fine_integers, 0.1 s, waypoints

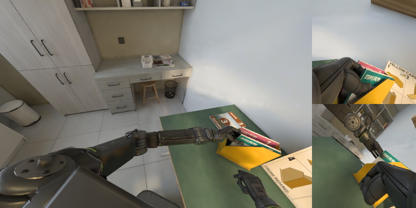R 361 -269 72, 42 14 -90, 85 28 44, 0, tips 18 37 68, 15 39 104, 5 36 62, -9 33 56, -19 32 50. L 494 -260 177, -17 -96 -22, -96 21 -18, 16, tips 13 -25 104, 18 -53 106, 3 -55 105, -10 -53 102, -23 -54 91. Base. Head 22 44. Camera 128 28 641, 66 27 -70, 37 -93 0
36105,-26864,7234,16589,22886,5291,0,1787,3674,6769,1455,3949,10439,494,3643,6214,-854,3348,5574,-1856,3222,4980,49415,-26005,17694,11066,-15982,11060,1592,1287,-2550,10438,1756,-5268,10553,321,-5534,10490,-1030,-5289,10207,-2295,-5391,9147,0,0,0,3819,7744

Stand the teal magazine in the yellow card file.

36085,-26786,7273,16534,22948,5257,87,1887,3862,6858,1430,3990,10480,488,3624,6266,-856,3350,5567,-1847,3224,4972,48853,-21920,17694,11043,-15959,11071,1550,1349,-2435,10434,1756,-5272,10551,321,-5434,10490,-1029,-5235,10205,-2298,-5477,9145,42,15,5,3819,7744
